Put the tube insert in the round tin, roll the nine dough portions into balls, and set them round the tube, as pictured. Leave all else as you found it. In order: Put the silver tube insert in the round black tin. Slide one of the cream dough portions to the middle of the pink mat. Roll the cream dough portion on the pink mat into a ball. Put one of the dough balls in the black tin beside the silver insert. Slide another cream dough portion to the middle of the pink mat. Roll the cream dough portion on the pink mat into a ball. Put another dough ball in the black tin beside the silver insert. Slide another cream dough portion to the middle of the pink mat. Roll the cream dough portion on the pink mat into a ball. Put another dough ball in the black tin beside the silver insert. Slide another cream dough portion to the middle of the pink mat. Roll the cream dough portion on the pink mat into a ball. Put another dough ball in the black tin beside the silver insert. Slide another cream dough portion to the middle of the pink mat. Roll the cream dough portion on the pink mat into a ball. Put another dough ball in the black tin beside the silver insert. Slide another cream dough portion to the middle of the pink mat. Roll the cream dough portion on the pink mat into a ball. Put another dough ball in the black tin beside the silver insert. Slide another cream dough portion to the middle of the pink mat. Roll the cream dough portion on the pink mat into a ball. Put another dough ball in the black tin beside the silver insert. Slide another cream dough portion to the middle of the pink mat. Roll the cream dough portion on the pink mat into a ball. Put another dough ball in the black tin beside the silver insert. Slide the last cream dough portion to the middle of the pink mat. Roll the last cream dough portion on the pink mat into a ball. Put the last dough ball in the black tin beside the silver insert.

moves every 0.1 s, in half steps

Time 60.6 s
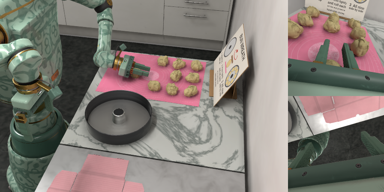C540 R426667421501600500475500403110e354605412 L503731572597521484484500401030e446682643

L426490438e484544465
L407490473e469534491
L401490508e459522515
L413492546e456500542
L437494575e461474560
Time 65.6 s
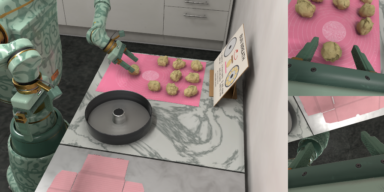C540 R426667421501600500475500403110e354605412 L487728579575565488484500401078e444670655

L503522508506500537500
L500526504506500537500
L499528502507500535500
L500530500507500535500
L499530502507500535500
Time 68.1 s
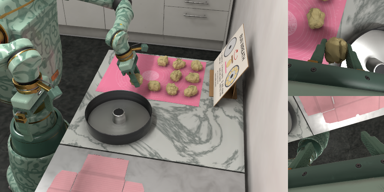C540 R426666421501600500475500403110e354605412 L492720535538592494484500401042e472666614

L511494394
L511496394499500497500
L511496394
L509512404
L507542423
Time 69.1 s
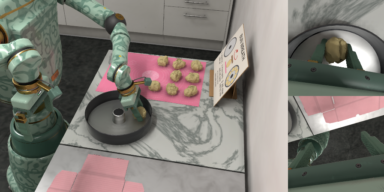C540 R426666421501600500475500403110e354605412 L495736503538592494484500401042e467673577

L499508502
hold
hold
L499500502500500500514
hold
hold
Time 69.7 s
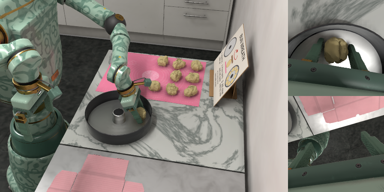C540 R426667421501600500475500403110e354605412 L495737503538592494484500401056e467674577

hold
L500492500
L500480500
L500466500
L500452500
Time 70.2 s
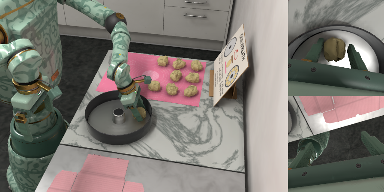C540 R426667421501600500475500403110e354605412 L496733503539592494484500401056e468672578

L500444500
L500442500
L499456502
L499480502
hold
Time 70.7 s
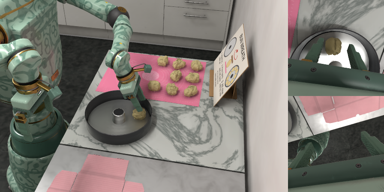C540 R426667421501600500475500403110e354605412 L495721503538592494484500401056e470667579

hold
L504496521499500493527
L508492547496500483500
L513492571495500476500
L514492584496500470500
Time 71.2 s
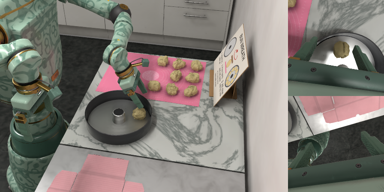C540 R426667421501600500475500403110e354605412 L497719512549587492484499401083e472668589

L514496589496500468500
L515500591496500468500
L515504591496500468500
L514510589494500467500
L514516589494498467500
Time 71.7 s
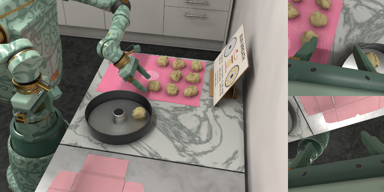C540 R426666421501600500475500403110e354605412 L501720537572568488484499401083e470670614

L513518586496498468500
L511518570496500474500
L507516555498500480500
L504510530498500488500
L502504510500500496500
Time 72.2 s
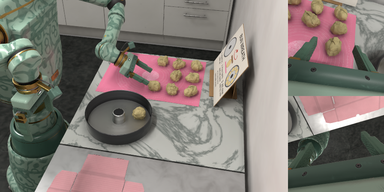C540 R426666421501600500475500403110e354605412 L504724553585551486484499401083e464672629

hold
hold
L509516499
L520536498
L526546496e506504481
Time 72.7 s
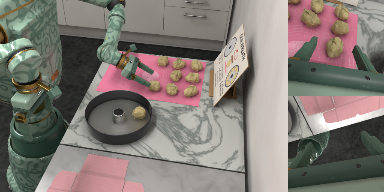C540 R426666421501600500475500403110e354605412 L506728553585550486484500401083e464673628

L526546496
L521536496
L513526499
L506512501
hold
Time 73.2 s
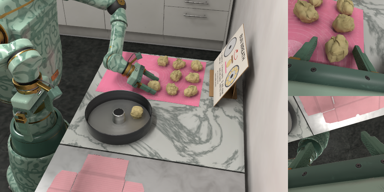C540 R426667421501600500475500403110e354605412 L512737553585550486484500401083e464675624

hold
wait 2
L500500500500500500460
L500500500500500500460
L500498500500500500460
L499498502500500500482
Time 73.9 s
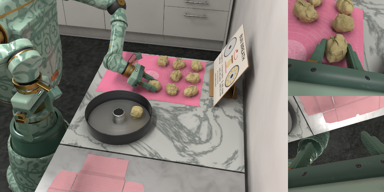C540 R426667421501600500475500403110e354605412 L512737552585550486484500401043e464675623

hold
hold
hold
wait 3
L488482503
L475466509
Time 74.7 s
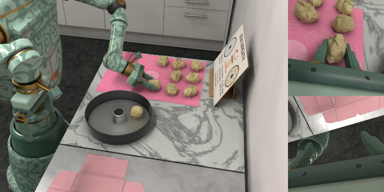C540 R426667421501600500475500403110e354605412 L511735553585550486484500401036e464674625

L456468522
L440480538
L453492560
L474502576e476478561
L485516572e478478551
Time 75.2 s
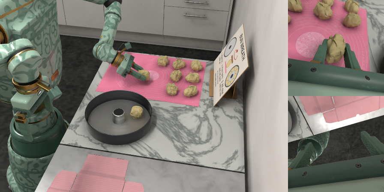C540 R426667421501600500475500403110e354605412 L500731563585551486484500401036e459672638

L489522556e480488537
L490524539
L491520522
L494512508
hold
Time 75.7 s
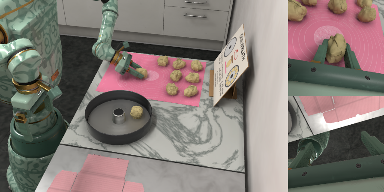C540 R426666421501600500475500403110e354605412 L497736575585550486484500401035e455671643

hold
hold
L499500502500500500535
hold
hold
hold
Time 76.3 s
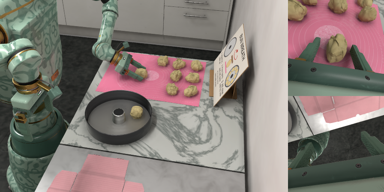C540 R426666421501600500475500403110e354605412 L497737575585550486484500401070e455671644

L496490500498500495500
L491474501496500483500
L488464502496500474500
L488462502495500472500
L486462503495500472500
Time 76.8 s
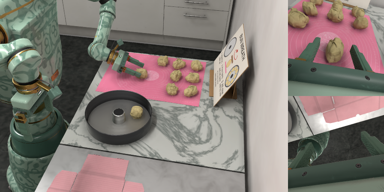C540 R426666421501600500475500403110e354605412 L495730575592536485484499401070e452673645

L486462503497500472500
L490470502497500477500
L496484500
hold
hold
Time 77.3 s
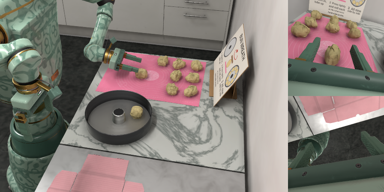C540 R426667421501600500475500403110e354605412 L493724575596521484484500401070e450676645

hold
L499500502500500500460
hold
hold
hold
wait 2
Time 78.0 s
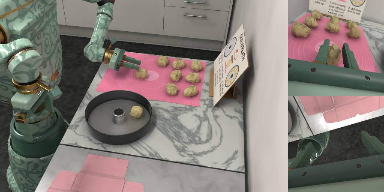C540 R426666421501600500475500403110e354605412 L493724576596521484484500401030e450676646

L505506498
L515518491
L515526489e511510479
L509530495e509510480
L504522506
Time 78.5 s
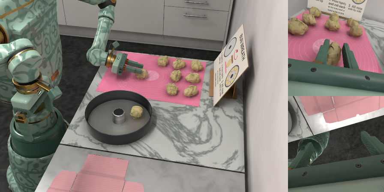C540 R426667421501600500475500403110e354605412 L495729574597521484484500401030e452678642

L503508519
L517500531502500501497
L542500540500500500496
L568504534
L590508513501500503503
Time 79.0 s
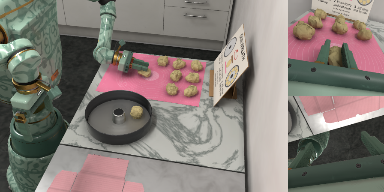C540 R426666421501600500475500403110e354605412 L504730581597520484484500401027e452673645

L593510481e537490464
L580512450e541506439
L544510427e533520434
L496502413500500500500e520530439
L450496424
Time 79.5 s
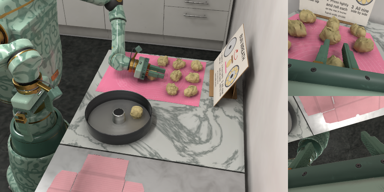C540 R426667421501600500475500403110e354605412 L521732570597521484484500401030e461675632

L415492450
L400490485
L399488522
L422492556e467498551
L456498583
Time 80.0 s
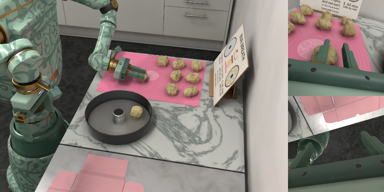C540 R426666421501600500475500403110e354605412 L497729567596521484484500401030e454680637

L499502589
L542504581
L574506556
L594510520e526474489
L593512481e538492462
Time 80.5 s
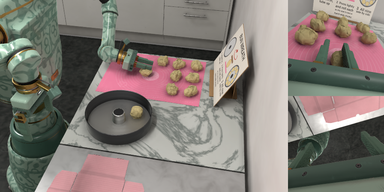C540 R426666421501600500475500403110e354605412 L510730583597520484484500401030e454670645

L577512446e540508441
L544508423e535520434
L504502408e523530436
L462496416e506534450
L426492440e489536474
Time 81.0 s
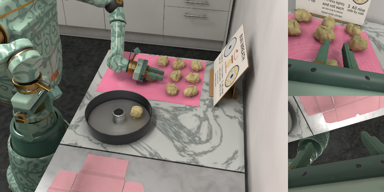C540 R426667421501600500475500403110e354605412 L518732564597521484484500401030e461676630

L404490476e477532503
L399490513e466526529
L417494547e464508550
L445502579e466488564
L484504589e475468563
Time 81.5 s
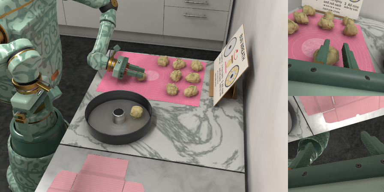C540 R426667421501600500475500403110e354605412 L496730570596521484484500401030e453679639

L526502581e490456550
L549498558
L547502533
L529490514
L511468505
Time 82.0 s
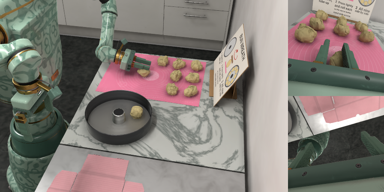C540 R426667421501600500475500403110e354605412 L505729583597521484484500401030e452671646

L489464491
L466478468
L451494451
L447500445
L457498458e502534470
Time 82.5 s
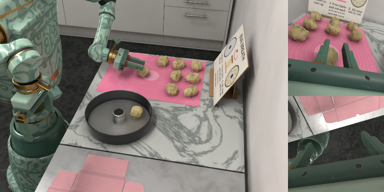C540 R426667421501600500475500403110e354605412 L496724574596521484484500401030e452675644

L480498481
L495500496500500500500
L500500500
hold
L517504505
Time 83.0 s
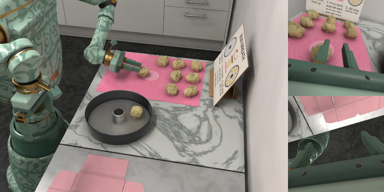C540 R426666421501600500475500403110e354605412 L493724571596521484484500401030e452677641

L548510514
L570516519
L574518521
L556522515
L525532507e509502484
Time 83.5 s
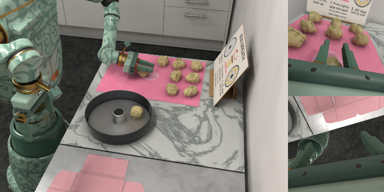C540 R426666421501600500475500403110e354605412 L509729575597521484484500401030e456673641

L499528491
L488508471
L466494457
L436490451
L415490470
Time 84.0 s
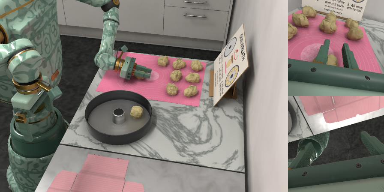C540 R426667421501600500475500403110e354605412 L503731567596521484484500401030e455679636

L403490502e470528513
L413494541e465510537
L434500572e463488556
L473502589e471464562
L518500590e486446559
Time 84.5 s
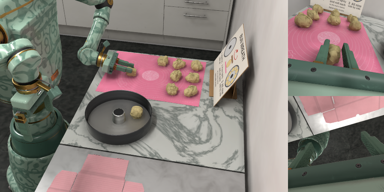C540 R426666421501600500475500403110e354605412 L485729579596521484484500401030e447678646

L558502573e500446541
L586506543e513460514
L595510506e528480486
L591510471e538498462
L567508440e541516446
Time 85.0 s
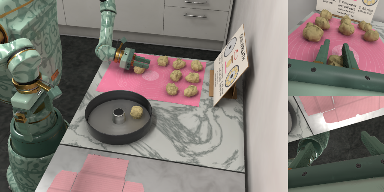C540 R426666421501600500475500403110e354605412 L506731586597521484484500401030e452670647

L534506416e536530437
L492502412e521538441
L448494423e501542457
L419490450e484540480
L402490484e471536503
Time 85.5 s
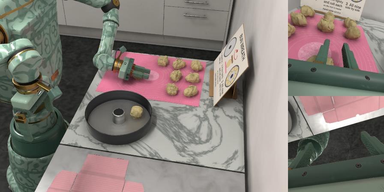C540 R426667421501600500475500403110e354605412 L501730566596521484484500401030e456679635

L405492523e462520527
L419494557e459500550
L450496581e465478561
L493498593e476454566
L536502583e491446551
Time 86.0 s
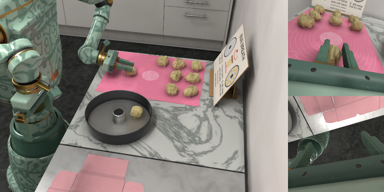C540 R426666421501600500475500403110e354605412 L485729581596521484484500401030e447677648

L571506563e507450529
L589508527
L592510489
L577510457
L549512432
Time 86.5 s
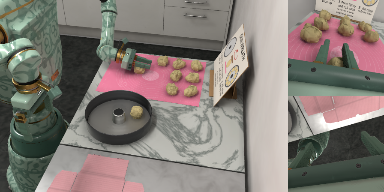C540 R426666421501600500475500403110e354605412 L507731584597521484484500401030e453671646

L521510431e529526443
L499502447
L490484467
L493464486
L479460493
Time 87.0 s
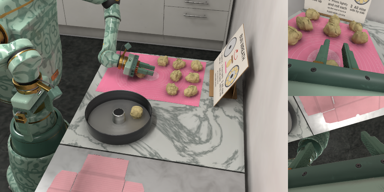C540 R426667421501600500475500403110e354605412 L509729572596521485484500401030e457674639

L446474490
L419486485
L412490482e480534496
L432492486
L468496493
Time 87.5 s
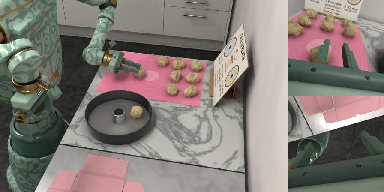C540 R426666421501600500475500403110e354605412 L491724569596522484484500401030e452679640

hold
L500500500
hold
L506502516
L519506541
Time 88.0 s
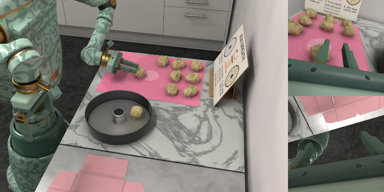C540 R426667421501600500475500403110e354605412 L491724570596521484484500401030e452679641

L522516546
L511530524
L508526517
L513508532
L535500545e503464523
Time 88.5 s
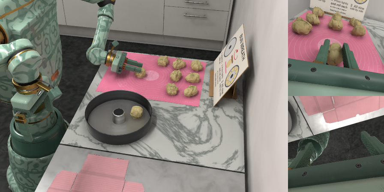C540 R426667421501600500475500403110e354605412 L495729579597521484484500401030e450675645

L566504548e513458516
L589508527e521472496
L595512493e531488472
L581512452e540508447
L554512421e538524431
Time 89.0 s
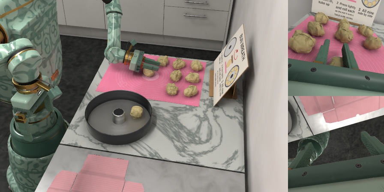C540 R426667421501600500475500403110e354605412 L517731580597521484484500401030e457670641

L511506409e526532433
L463496413e509536447
L425488435e492536473
L400488468e477536499
L398490509e466526524
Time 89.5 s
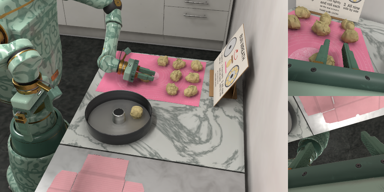C540 R426667421501600500475500403110e354605412 L506730563596522485484500401030e458679631

L412492547e462508549
L444494576e466484564
L484498593e473462569
L528502586e487452555
L568506564e503456528
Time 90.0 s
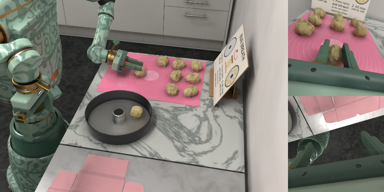C540 R426666421501600500475500403110e354605412 L497729581596521484484500401030e451673647

L590510528e520472498
L598510490e533490468
L581512452e538508447
L553514422e536524431
L511506407e527532431
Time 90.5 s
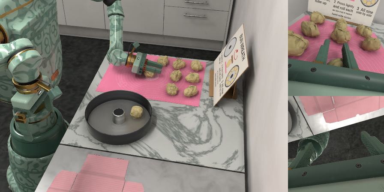C540 R426666421501600500475500403110e354605412 L519732576597521484484500401030e459671637

L466494412e511536448
L429488437e494536473
L402488469e477534499
L398490509e466526524
L410490547e462510549
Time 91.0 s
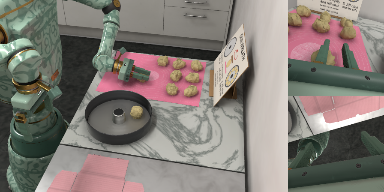C540 R426666421501600500475500403110e354605412 L503730563596522484484500401030e456679633

L442494575e466486564
L484498593e474462567
L529502584e488452554
L564504560e503458528
L571506533
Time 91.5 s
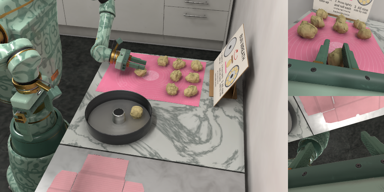C540 R426666421501600500475500403110e354605412 L501729583597521484484500401030e452671647

L555506508
L531492498
L512470498
L486466487
L456480466
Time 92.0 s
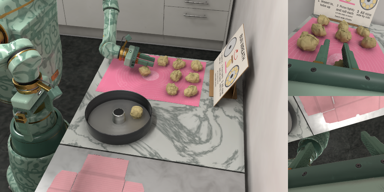C540 R426666421501600500475500403110e354605412 L509726584596521485484500401030e453667648

L439492450
L432494445e500542470
L447496460e500532474
L476498481
L495500496
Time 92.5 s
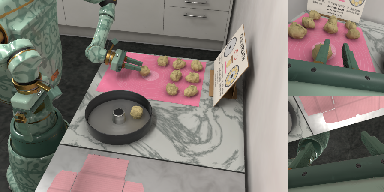C540 R426666421501600500475500403110e354605412 L494724573596521485484500401030e453675642

hold
hold
L516504524
L529510543
L523522534
